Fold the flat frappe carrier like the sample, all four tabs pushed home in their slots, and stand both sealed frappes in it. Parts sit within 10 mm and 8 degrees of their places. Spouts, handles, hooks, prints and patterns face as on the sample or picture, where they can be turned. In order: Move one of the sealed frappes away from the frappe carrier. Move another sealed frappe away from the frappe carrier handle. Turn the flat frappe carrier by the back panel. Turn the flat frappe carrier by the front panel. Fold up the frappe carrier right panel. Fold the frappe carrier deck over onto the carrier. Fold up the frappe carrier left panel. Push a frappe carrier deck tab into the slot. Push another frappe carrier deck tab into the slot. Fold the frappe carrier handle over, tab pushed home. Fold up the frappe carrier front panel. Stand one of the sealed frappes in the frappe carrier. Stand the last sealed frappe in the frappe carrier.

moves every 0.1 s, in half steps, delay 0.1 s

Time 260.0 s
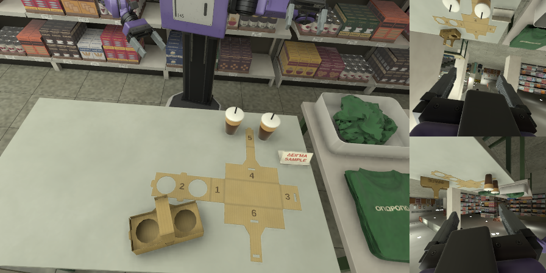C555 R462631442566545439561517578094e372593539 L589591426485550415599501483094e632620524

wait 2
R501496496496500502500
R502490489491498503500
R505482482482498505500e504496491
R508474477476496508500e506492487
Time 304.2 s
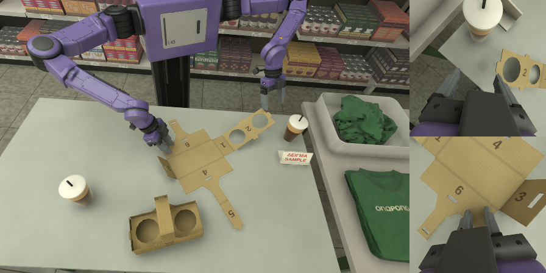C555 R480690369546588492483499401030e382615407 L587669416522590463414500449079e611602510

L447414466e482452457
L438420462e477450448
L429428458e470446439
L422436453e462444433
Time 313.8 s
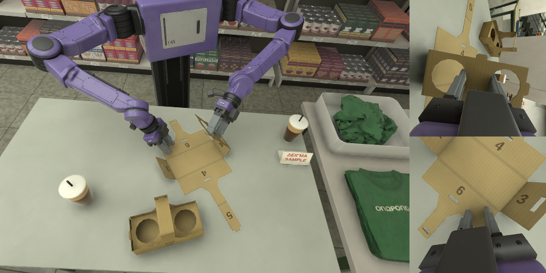C555 R480690369547588492483500401030e382615407 L519662365456553427450418471052e595611467

L492508494505500489500
L481512489510500482500
L470516483514500473500e450468454
L463522480517500466500e434468445
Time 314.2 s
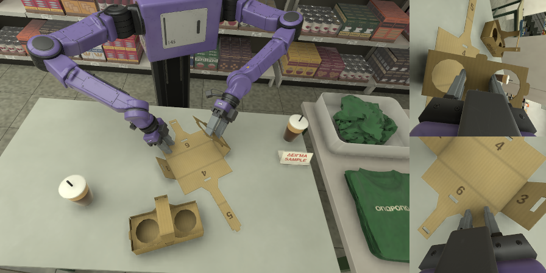C555 R480690369547588492483500401030e382615407 L518663364459558429445423469052e592609464

L461528479520500463500
L462532477520500465500
L466536479520502465500
L469540482518502464500
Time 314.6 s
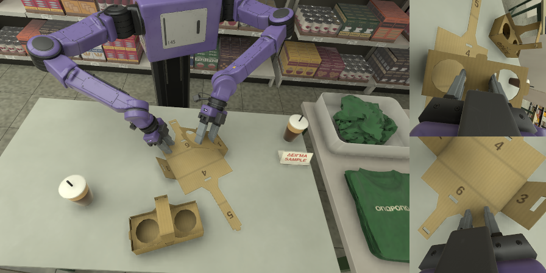C555 R480690369547588492483500401030e382615407 L511667361475574438429442459052e579602454

R498506499 L474540484517502466500
R496502498502504501500 L481542488517502466500e421516466
R488492497501512503500 L489544491519502467500e425524472
R478478495503520503500 L494544493517502466500e425528476
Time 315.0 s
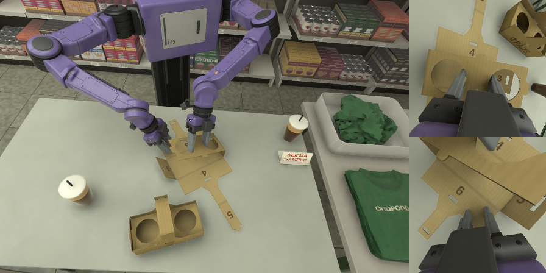C555 R480690369547588492483500402030e382615407 L506674358495586449418468453052e562602446

R466468487503530503500 L497540497516500468500e429530482
R458468475502538505500 L499536497514500473500
R452476464504542506500 L501526498508500482500
R449484456504542506500
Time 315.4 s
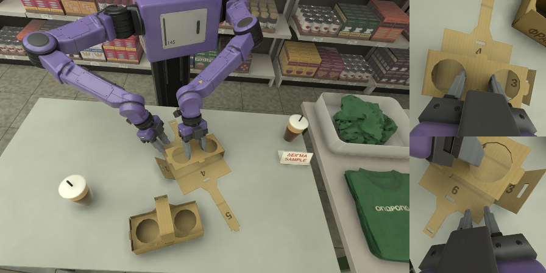C555 R474685367543589485466501406030e378613410 L505681358515591461413493451052e547607442

R445488452504542506500 L501508498498500499500
R445490452504542506500
R447490451504542506500
R452492451504542506500
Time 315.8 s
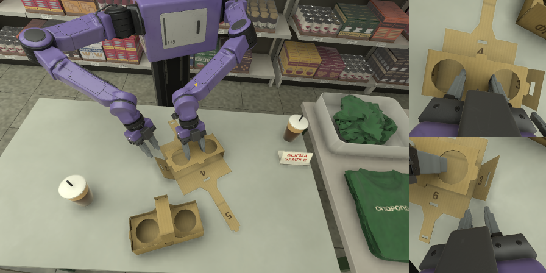C555 R464682358534591477441501419030e376612413 L505683358519591463413499451052e544608442

R479496449504542506500
R507500449504542506500
R533500453504538506500
R545496463504532506500
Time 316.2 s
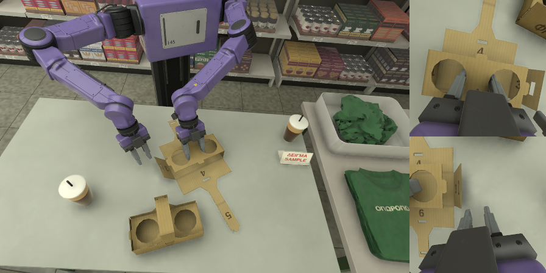C555 R459682349524593472421501438030e379610410 L505683358520591463413499451052e544608441

R545486487501520503500e549488467 L502504496
R539478506e527492483 L502504496497500503500
R529478515500502500500
R519484511
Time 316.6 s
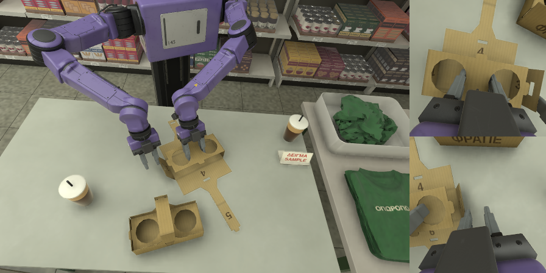C555 R467680345517594470413500451030e388607404 L505683358520591463413499451052e544609441

R511492505
hold
hold
hold
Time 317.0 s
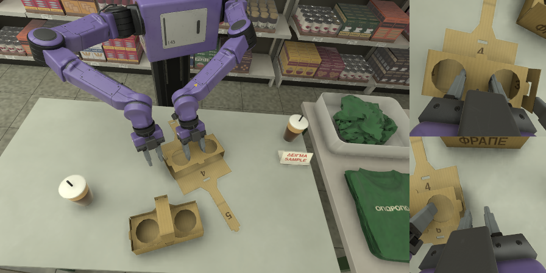C555 R469677347517594470413500451030e389606403 L505683358520591463413499451052e544609441

R502500501 L499506497497500501500
R504500500
R509498504 L500506496
R515496506
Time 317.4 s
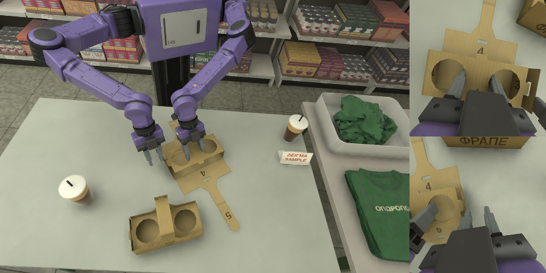C555 R470677347517594470413500451030e389606403 L505683358521591463413500451052e543609441

R518496510
R517496507
R511498505
hold
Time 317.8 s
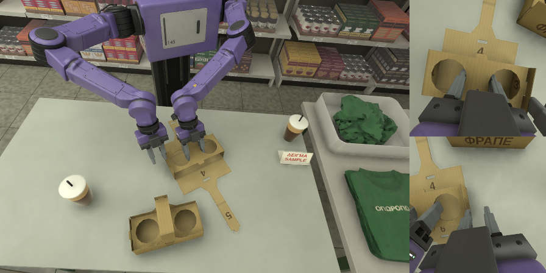C555 R473676348517594470413500451030e391605402 L505683358521591464413500451052e543609441

R496498498
R488496493
R476496485
R469496482
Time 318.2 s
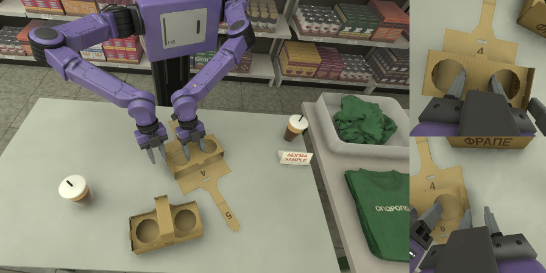C555 R472676348517594470413500451030e391605402 L505683358521591464413500451052e543609441

R476496485
R490498493
hold
hold
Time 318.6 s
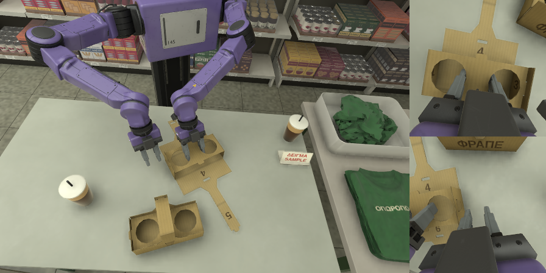C555 R468675346517594470413500451030e388605404 L505683358521591464413500451052e543609441

hold
R495490496503506493500
R489476491506514481500
R479454484513524464500
R474440480519532452500
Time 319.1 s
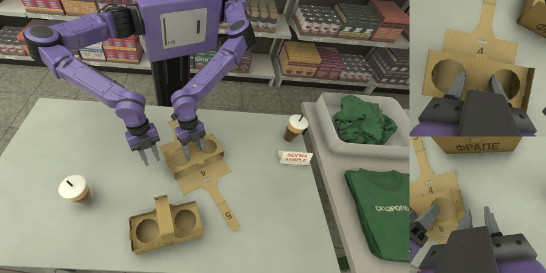C555 R467673345522593472410508456030e386605405 L505683358521591464413500451052e543609441

R474432475524538445500e452522536
R480432476529540443500
R492436479537540446500 L499504497497500503500
R504440482540536448500 L501502498
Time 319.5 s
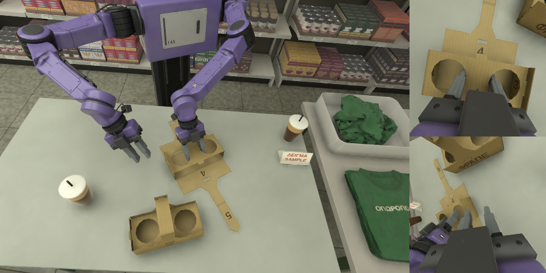C555 R462660341548585478412545483030e377609412 L505683358521591464413500451052e543609441

R515442487544534449500 L499496502494502499500
R518448493548534451510 L499492506489502495500
R520452504552532455500 L501488518485508494500
R521458516555530459500 L501488527485514494500
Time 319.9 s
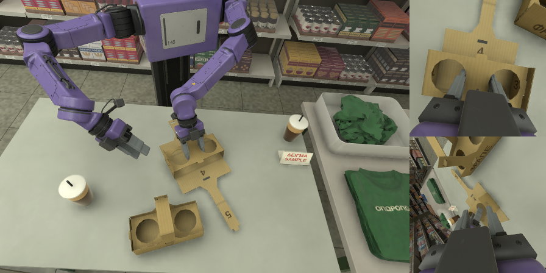C555 R464649338570571487432571519040e376609413 L505682358522589459412500452052e543607442

R522462529557526459500 L505490535485518494500
R523466536559526460500 L505492539485520494500
R523474538562524464500 L505492539485522494500e537466514
R522480534563522466500 L503494538487522494500e537472514
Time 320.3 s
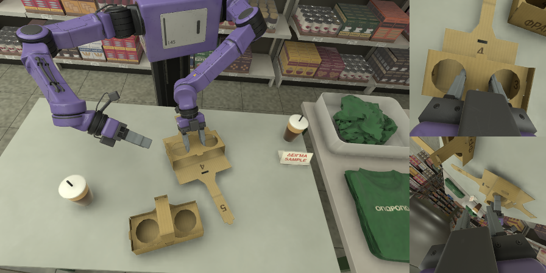C555 R469642344585553497458570557040e375610414 L505680365520583448407499463052e550599444

R523486527565520467500 L504494537486522496500
R525490522565518467500 L504494537485520495500
R525496517566516468500 L506496537483520495500
R523500512567516470500 L505496539483520495500
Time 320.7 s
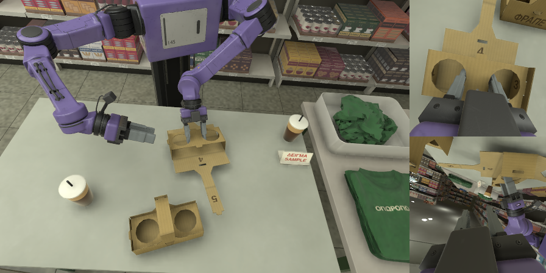C555 R473640349594533504480546587040e374612415 L506679372514577438403499477052e556593447

R524506504569514471500 L505496539484520497500
R527510494568512473500e514520482 L506496537483520499500
R530514487568512473500 L506496535481520498500
R531516479570510474500 L505496535479518498500
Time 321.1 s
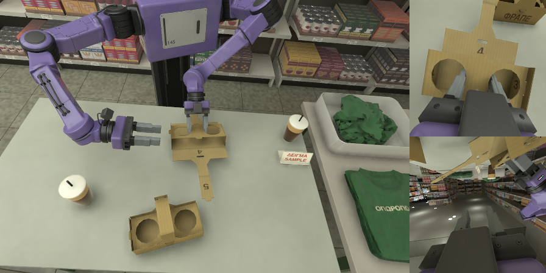C555 R478641349599513506494505600040e375614413 L507678379507570429401499490052e562590450

R530520472571512477500 L505496533479516498500
R532522466571512478500 L505498533480516500500
R534526462571512483500 L504500526482512501500
R540530458571514487500 L504500521485508500500
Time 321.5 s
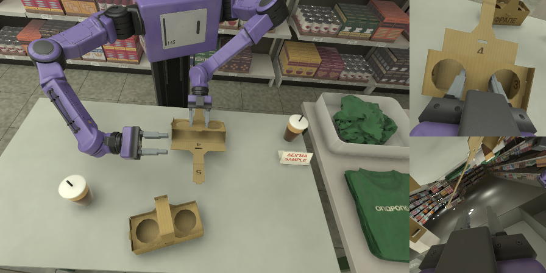C555 R484645343600496500498460592040e381618408 L508677386499560420400500501052e567590452

R541534457571514492500 L502500512489504500500
R539534456570514494500 L499500506493502501500
R531526463556512496500
R523518473540508498500
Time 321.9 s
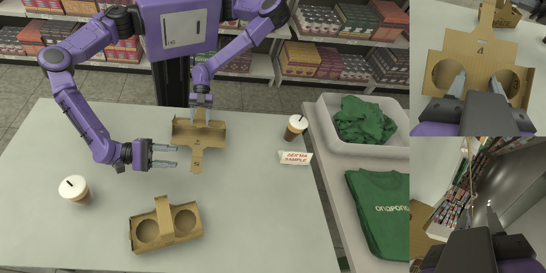C555 R491651335599493489501423564040e389621403 L508677388497555417400500504052e570591452

R513510486520506498500
R504504495509502500500
hold
hold
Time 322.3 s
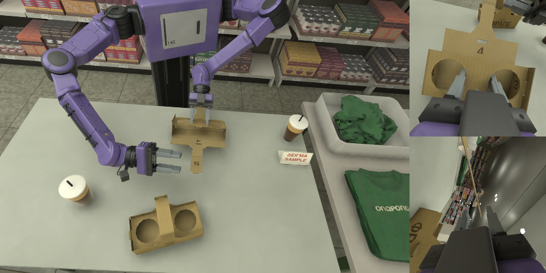C555 R493653333599493486502415553040e392622401 L508677388497555417400500504052e570592452

hold
R511500500
R524498500498500499500
R541496501
R553496499
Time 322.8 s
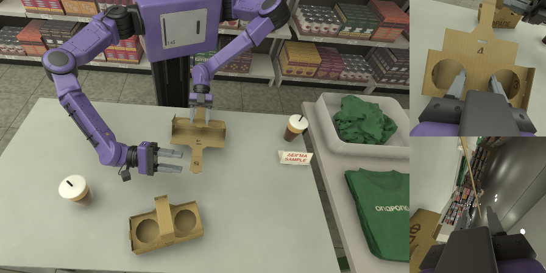C555 R495652333599493486502415553040e393622400 L508677388497555417400500504052e570592452

R560498498
R556500496
R540500498
R522498499
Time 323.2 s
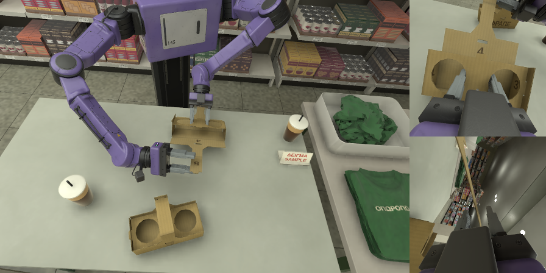C555 R505652332599493486502415553040e400623398 L508677388497555417400500504052e570592452

R509498500
hold
hold
R500500500500500500460
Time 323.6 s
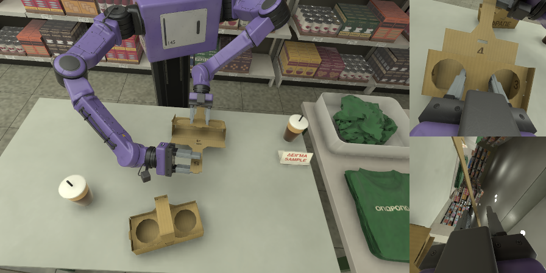C555 R508652332599493486502415553040e401623397 L508677388497555417400500504052e570592452

hold
hold
hold
hold
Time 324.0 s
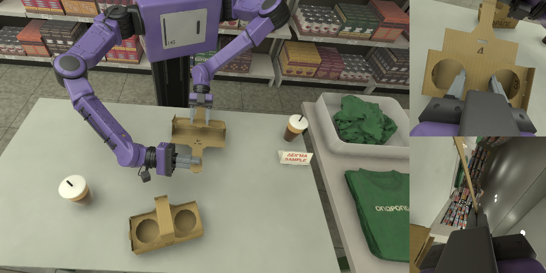C555 R508652332599493486502415553006e401623397 L508677388497555417400500504052e570592452

hold
L501502498
R501500503495500502500 L501502498504500502500
R500496504488502502500 L501504494508500501500
R500494509477500503500e492508503 L500506491515500500500
R502490512467500501500 L501508487520500500500
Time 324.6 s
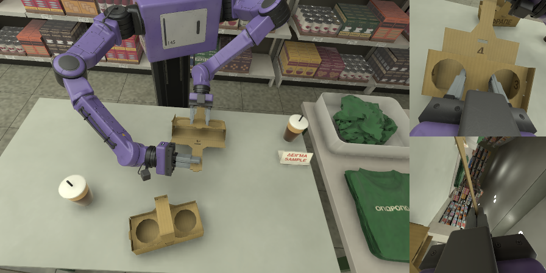C555 R508651333599493486503418557006e401623397 L508678388497558419400501504052e570591453

R502490516460500502500 L499508487524500500500
R503488519460500502500 L500508485526500500500
R501488522460500502500 L499508487523500501500
R501488527461500500500 L499508487522500501500
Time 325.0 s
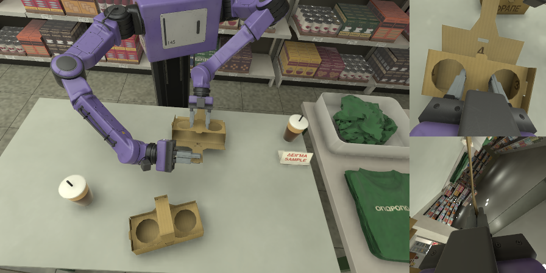C555 R508649336599491488504435576006e399624398 L508679385498571430400501504052e567586453

R502488529461500500500 L498508488522500501500
R502490531462500503500 L498508488523498501500
R501492533462500503500 L498508488522498501500
R502494536462500501500 L498508488522500501500
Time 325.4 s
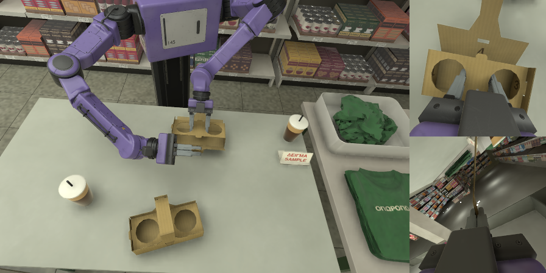C555 R509647341599489490505457590006e396625399 L508681383498581441400501504052e563584453

R503496538462498501500 L500510489522500501500e498516490
R502496540462498501500 L500508489522498501500
R502494545462498503500 L500508491515498500500
R503490549460500502500 L500504496508500501500
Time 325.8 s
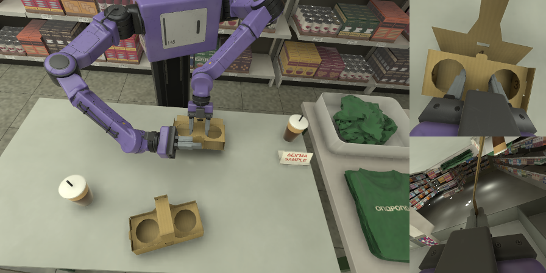C555 R509646348599488493505481598006e393625401 L508683382499589455400500504052e562586451

R503488554460500502500 L499502497504500500500
R502488555460500502500 L499502497504500502500
R503490558457498503500 L500504496
R503492558457498503500 L501504498
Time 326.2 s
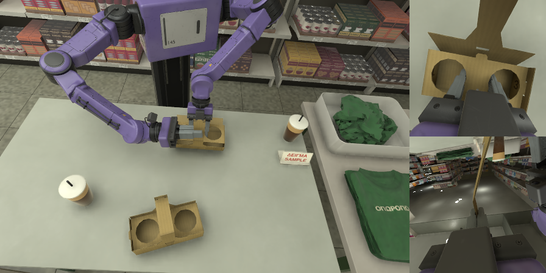C555 R509644358599488496505508600006e388625404 L508683381499591459400500504052e561587450

R504496561459500504500 L501506498
R503498558462500503500
R504502552464500502500 L501506498
R502504545469498502500
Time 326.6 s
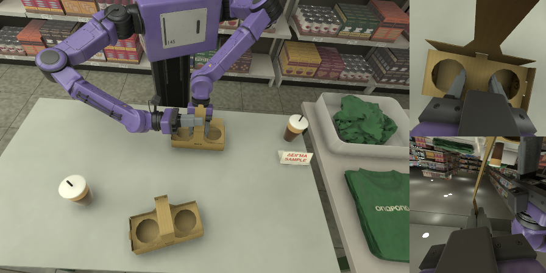C555 R510643369599489499505535594006e384626407 L508683381499591459400501505052e561588450

R502504536475498502500
R503504528480498500500
R503504519487500501500
R502504512
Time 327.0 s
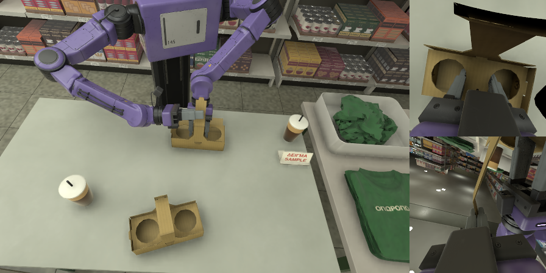C555 R510643376599490501504550587006e382626408 L508683381500591459400502504052e561588450

R502502505498500499500
R501502503
hold
R500502500500498500500
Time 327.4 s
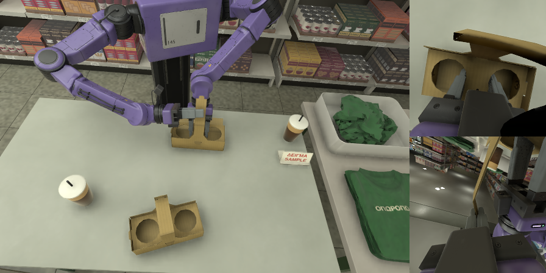C555 R510643377599490501505552585006e381627409 L508683381500591459400502504052e561588450

hold
hold
hold
L500504500498500504514
hold
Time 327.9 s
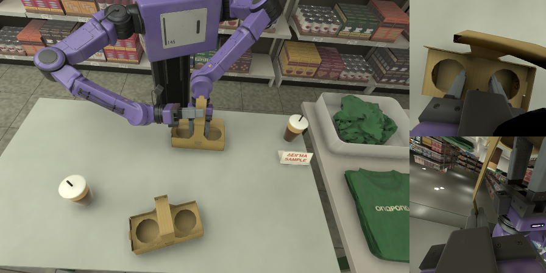C555 R510643377600490501504552585006e382626409 L508683381500591459400502504052e561588450

hold
hold
hold
L500498500
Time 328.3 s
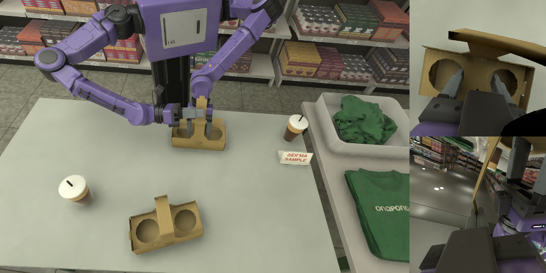C555 R511643377600490502504552585006e382627409 L508684381499591458400500504066e561588450

L499484506500500500500
L499464513
L503448528501502503500e527468527
L512440549504504511500
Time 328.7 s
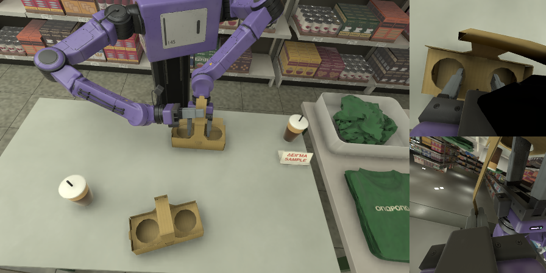C555 R511643377599490502504552585006e382627409 L508681382498591458400500504066e562586451

R500504500493502501500 L523448567509508519460
R500506504482502501500 L532464582511512529460
R501510507471502502500 L539482591515516535460e626526577
R502512510464500502500 L542490595516516538467e630548587
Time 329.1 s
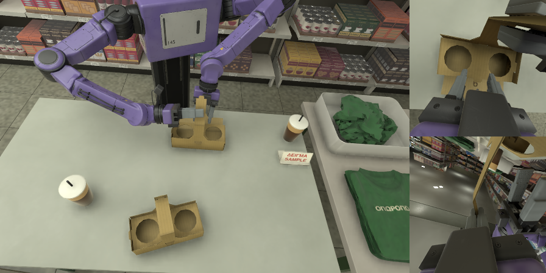C555 R510643378599490502504556583006e381627409 L511671393487592462401489509033e575581461

R502512510460500502500 L544494595516516538500
R502514512457500503500 L542496595516516539500
R500514509457500503500 L536506592516516539500
R500514509457500503500 L529526589516516538500
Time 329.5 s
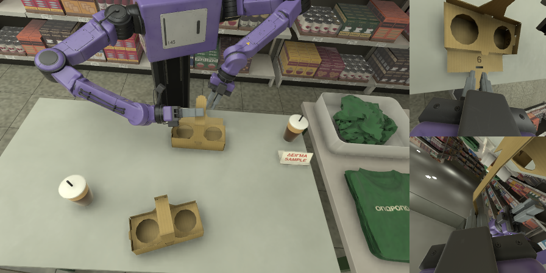C555 R511645380600492504504575566006e381628409 L519669411461588473408465517000e598590479

R500516509457500503500 L519550582515516535500
R501516507455500502500 L508572571514514532500e535588555
R499516506455500502500 L498582560514512528500e520582530
R500518504457500503500e498512504 L490582552511512524500
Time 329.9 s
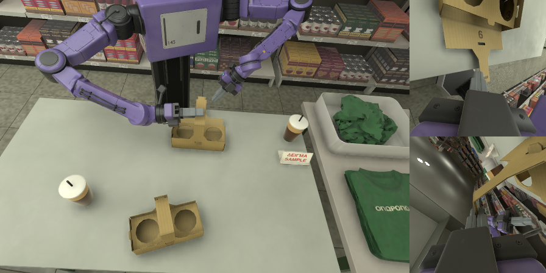C555 R511648382600495505502591542006e381629409 L523677427440578486421443521000e609606493

R500518504457500503500 L478564541507508518500
R500518504458500501500 L465534524504504511500
R498516504464500502500 L461510509
R499512502475500502500 L466500503
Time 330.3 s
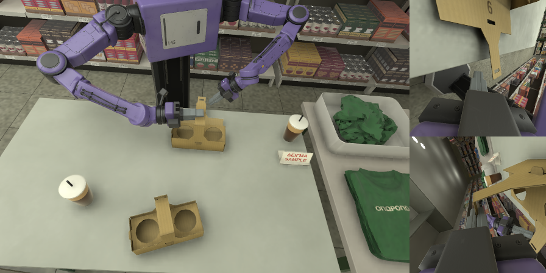C555 R511651382600498506501599514006e381631410 L519689435429570493430432522000e610616495

R500508500487500501500 L478500501
hold
hold
R500500500502500501500
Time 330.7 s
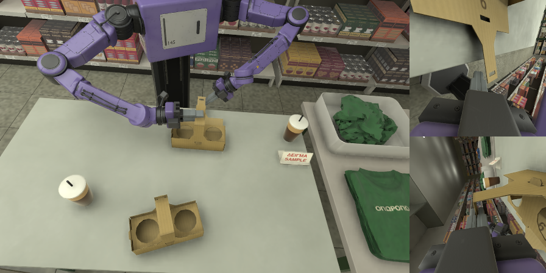C555 R511653383600499506500600502006e381631410 L515689435429571494430432521000e609616491

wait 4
R500502500
L500498500
hold
hold
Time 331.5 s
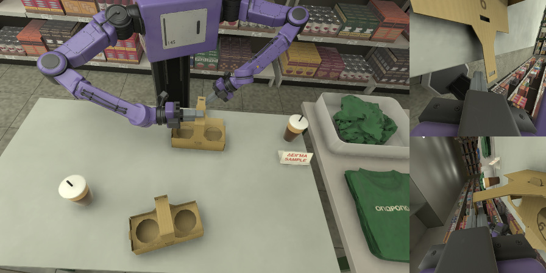C555 R511653383600500506500600502006e381631410 L515689435429571494430432521000e609616491

hold
L499492497
L499480493
R500500500 L498460484
L499442473
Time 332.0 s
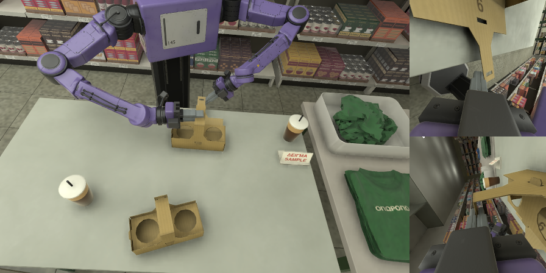C555 R511653383600500507500600502006e381631410 L515687434429571494430432521000e609615491

L496428459
L496426450
L495428441e485474469
L495432432500500500500e483478464
